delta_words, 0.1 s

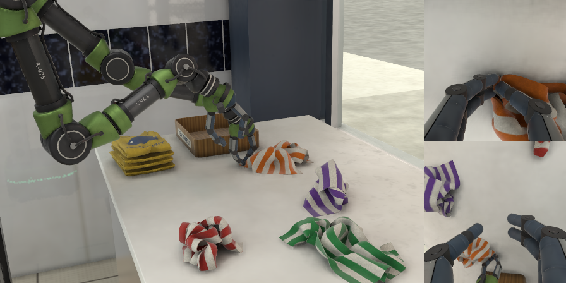R 29 442 1420, 25 97 8, -96 26 -12, 35, tips 0 -27 146, 12 26 147, -12 26 146. L 73 627 1738, 1 100 -1, 93 0 36, 0, tips 0 8 145, 12 -4 146, -12 -5 147. Base. Camera 644, -2 30 95, 100 5 0

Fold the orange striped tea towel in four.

R right 2 down 1 away 1 close 5t500505498i500497499m500497499 L left 14 up 14 near 3 ccw 1t500476486i500518490m500519490 B500500500
